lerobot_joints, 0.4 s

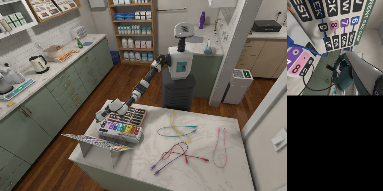R joints 46 38 52 -23 -67 -6, 487 -730 1042, -40 -68 -61, 87 -50 -1, 0, tips 17 37 106, 21 52 108, 7 45 63, -11 43 55, -22 42 50. Torso joints 366. Base. Camera 1171 -270 1898, -73 -7 -68, -2 100 -9
{"j1.pos": 46.0, "j2.pos": 38.3, "j3.pos": 52.3, "j4.pos": -23.3, "j5.pos": -66.6, "j6.pos": -6.2, "grip.pos": 0, "thumb_x.pos": 17.1, "thumb_y.pos": 37.4, "thumb_z.pos": 106.4, "index_x.pos": 20.7, "index_y.pos": 52.3, "index_z.pos": 108.3, "middle_x.pos": 6.8, "middle_y.pos": 45.5, "middle_z.pos": 62.8, "ring_x.pos": -10.6, "ring_y.pos": 42.9, "ring_z.pos": 55.4, "little_x.pos": -22.0, "little_y.pos": 41.9, "little_z.pos": 50.3, "t1.pos": 366.2, "forward.pos": 0.0, "left.pos": 0.0, "turn_left.pos": 0.0}

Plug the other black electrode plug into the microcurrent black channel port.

{"j1.pos": 43.5, "j2.pos": 38.6, "j3.pos": 44.8, "j4.pos": -24.3, "j5.pos": -58.2, "j6.pos": -0.6, "grip.pos": 0, "thumb_x.pos": 18.5, "thumb_y.pos": 46.0, "thumb_z.pos": 102.4, "index_x.pos": 21.1, "index_y.pos": 43.9, "index_z.pos": 103.3, "middle_x.pos": 6.8, "middle_y.pos": 45.1, "middle_z.pos": 62.7, "ring_x.pos": -10.8, "ring_y.pos": 43.1, "ring_z.pos": 55.2, "little_x.pos": -22.1, "little_y.pos": 41.8, "little_z.pos": 50.1, "t1.pos": 366.2, "forward.pos": 0.0, "left.pos": 0.0, "turn_left.pos": 0.0}
